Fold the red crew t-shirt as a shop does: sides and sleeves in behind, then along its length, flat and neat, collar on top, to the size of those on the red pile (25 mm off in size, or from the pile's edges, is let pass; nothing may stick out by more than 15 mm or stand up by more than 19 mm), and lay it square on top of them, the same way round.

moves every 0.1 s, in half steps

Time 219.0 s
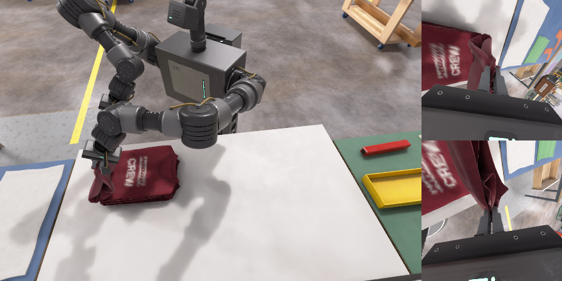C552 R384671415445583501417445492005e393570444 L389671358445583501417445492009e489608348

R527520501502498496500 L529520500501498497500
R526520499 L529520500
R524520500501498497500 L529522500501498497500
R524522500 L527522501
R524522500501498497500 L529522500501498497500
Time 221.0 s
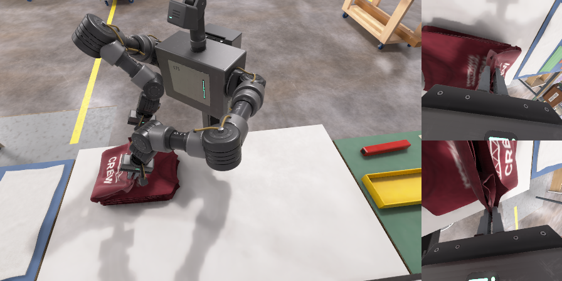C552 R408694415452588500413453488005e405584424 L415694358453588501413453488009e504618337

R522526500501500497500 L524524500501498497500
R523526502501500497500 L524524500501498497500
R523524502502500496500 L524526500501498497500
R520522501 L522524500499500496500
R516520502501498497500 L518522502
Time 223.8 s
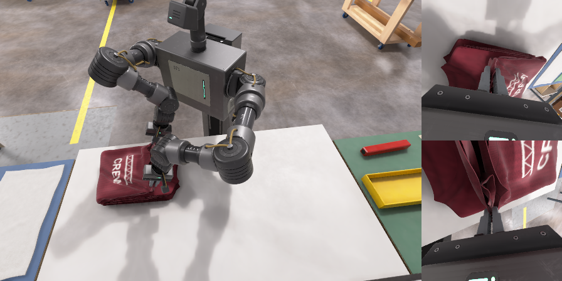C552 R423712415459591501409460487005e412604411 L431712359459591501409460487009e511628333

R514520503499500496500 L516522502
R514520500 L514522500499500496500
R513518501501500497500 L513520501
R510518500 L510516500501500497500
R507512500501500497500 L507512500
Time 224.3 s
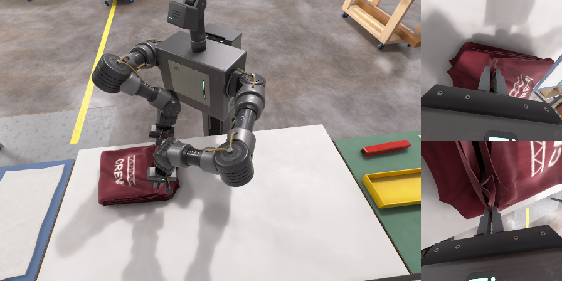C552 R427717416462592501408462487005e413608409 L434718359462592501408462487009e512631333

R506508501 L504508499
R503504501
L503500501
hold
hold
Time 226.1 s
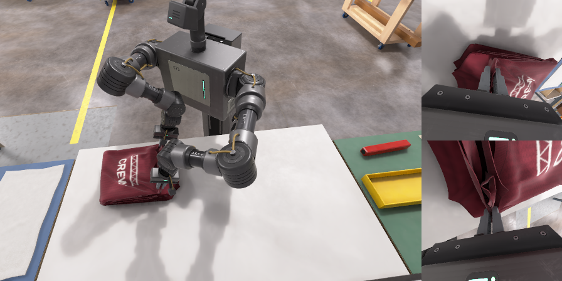C552 R432719416462593501408463487005e417610408 L437719359462593501408462487009e514632332

R511500502 L508500502
R511500502
R510500500 L506500501
R507500500e498510497
Re493510497
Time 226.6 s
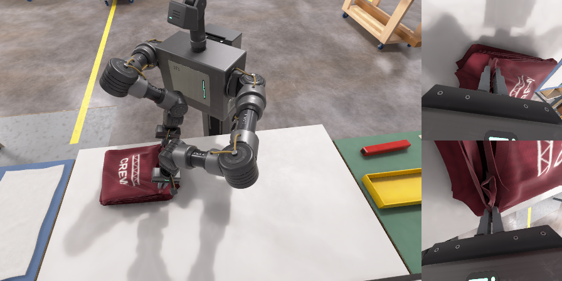C552 R434719416462593501408463487005e419611408 L438719359462593501408462487009e515632332

R503500501
hold
hold
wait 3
R500504500 L500502500
R500506500 L500506500
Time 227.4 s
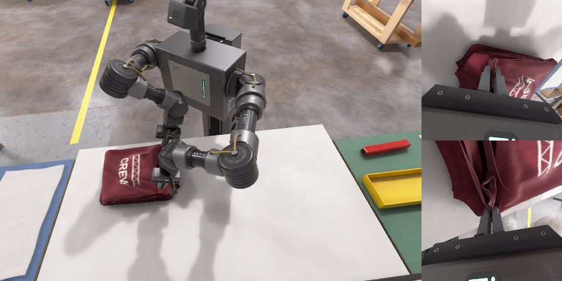C552 R434719416462593501408463487005e418612407 L438719359462593501408462487009e515632332

R501510502 L502510499
R501510502 L502510499e494502502
R500512500 L501512502e494498502
R500512500 L501510502e494502502
R498512501 L500510500
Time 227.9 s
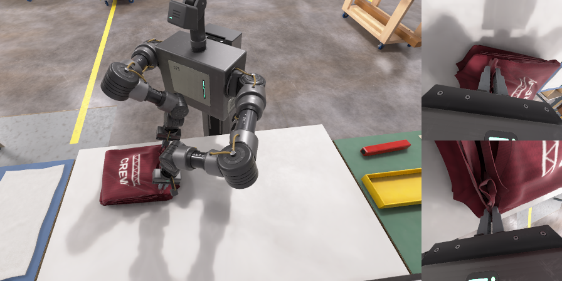C552 R434722416462593501408463487006e419614407 L439722360462593501408462487009e514633332

R498510501 L500508500
L500508500
hold
hold
hold
hold
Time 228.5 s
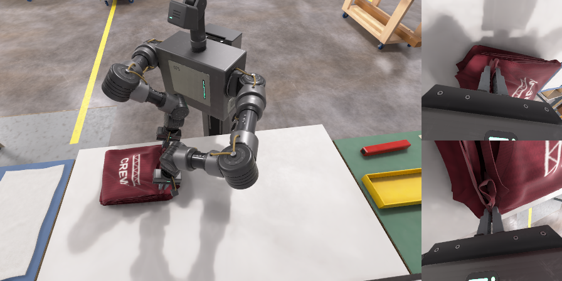C552 R434723417462593501408463487006e419615406 L439722360462592501408462487009e515634332

R500502500499500498510 L501506497501500497510
R503504501499500496500 L502506499499500496507
R504504499500500493500 L503506501500500493500
R506504501502500492512 L503502501499500491500
R504502502499500491500 L504500499500500490505
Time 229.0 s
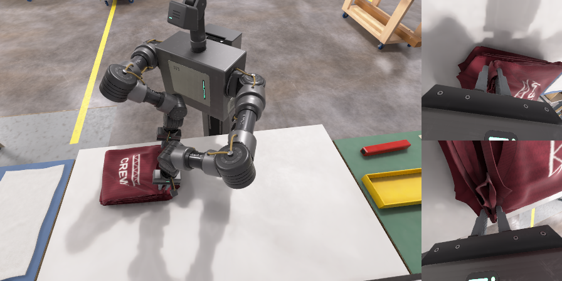C552 R435723417466594501407467487021e417616406 L439723360466594501407466487017e513633332

R507502503499500491506 L506502501500500490510
R507502500499500491500 L508502502499500491500
R507502500500500490506 L507502503499500491506
R506502501500500490500 L507500500499500491500
R507502503500500490506 L506500501500500490506
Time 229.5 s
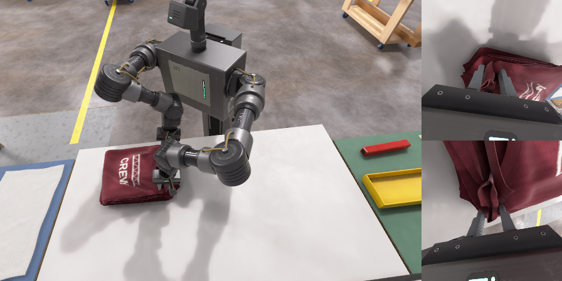C552 R437724417474596500404474487039e412616407 L441723360473596500404473487038e509631333

R508500502499500491500 L507500500500500490500
R510500500499500491507 L508500502500500490507
R510500500500500490500 L508500502499500491500
R508502502502500492507 L508500502499500491507
R507500503500500490500 L508500502499500491500
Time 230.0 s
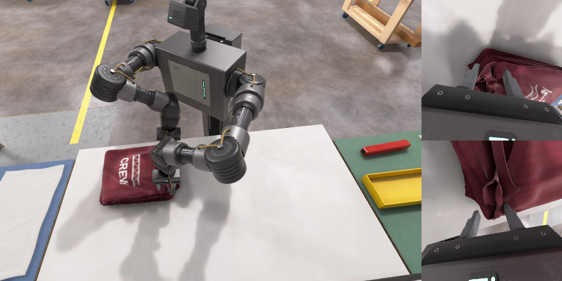C552 R439724417480598501403481487053e407616408 L443723360481598500403481487053e506629334

R509500503499500491508 L508498502499500491508
R511500502499500491500 L508498502499500491500
R510500500500500493503 L510500500500500493503
R507500500500500493500 L508500502500500493500
L506500501501500494500
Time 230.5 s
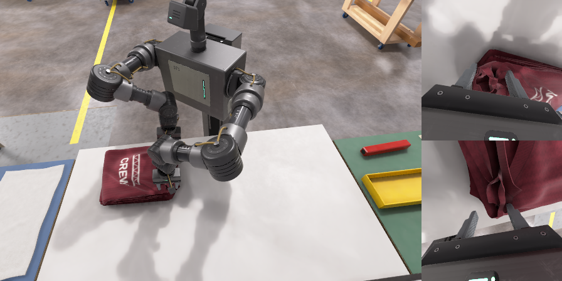C552 R441723417487599500402487487064e403617409 L445723360487599500402487487064e504628335

L503500501
R501500502
hold
hold
hold
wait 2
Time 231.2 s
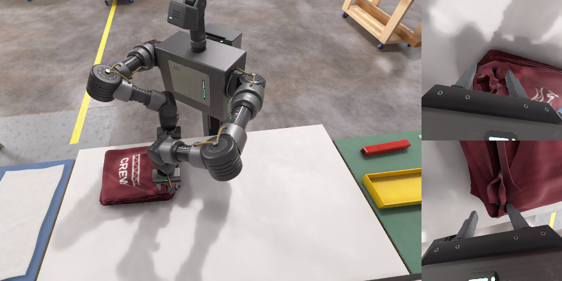C552 R441723417487599500402487487064e403617409 L445723360488599500402488487064e503628336

hold
R500498500 L500496500
R500494500 L500492500
R500490500 L498488501
R498486501 L498484501
R498484501 L497482499
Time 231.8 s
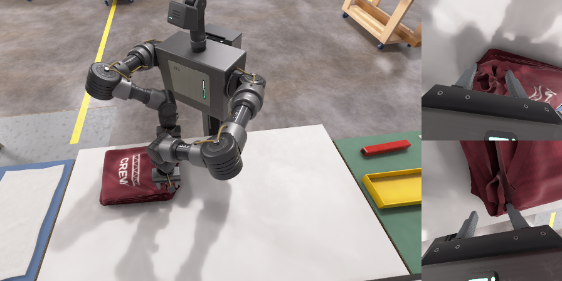C552 R441722417487599500402487487064e403615409 L445721360488599500402488487064e503626336

R497484499 L497482499
R497484499 L497484499
R496484501 L496486501
R496486501 L496488501
R494488499501500497500 L494488499
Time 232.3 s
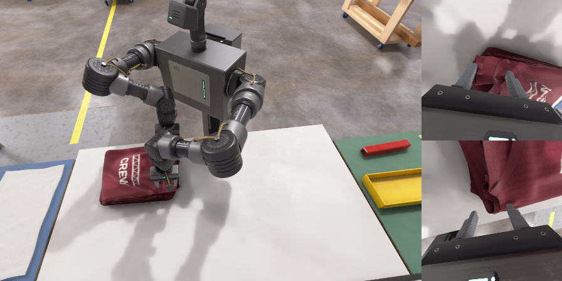C552 R440718417487599500402487487064e401612411 L444717360488599500402488487064e503624336

R492490498 L492488498499500498500
R487490499501500497500 L487488499501500497500
R484490498499500496500 L483490500499500496500
R482490498499500496500 L482490498501500494500
R479490497500500493500 L479490497500500493500
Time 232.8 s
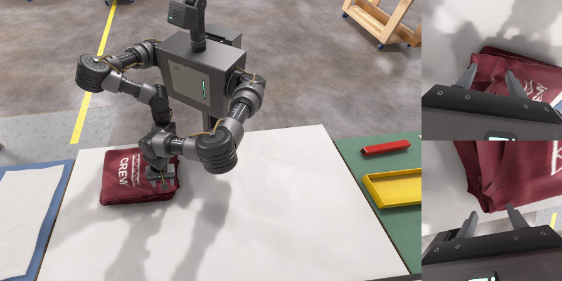C552 R437715417491600500401491487064e395610414 L441715360491600501401491487064e500622338

R477492498500500493500 L477492498500500493500
R480494499500500493500 L482494498498500494500
R484496498 L484496498
R492498498 L493498500499500498500
hold
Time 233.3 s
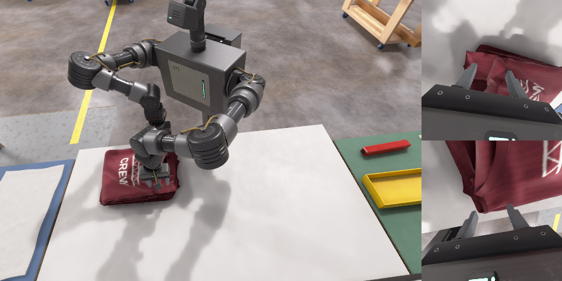C552 R433714416495600500401495487064e387610417 L437714359495600500401495487064e494621341

L502500499
hold
hold
hold
R494496499
R486490497
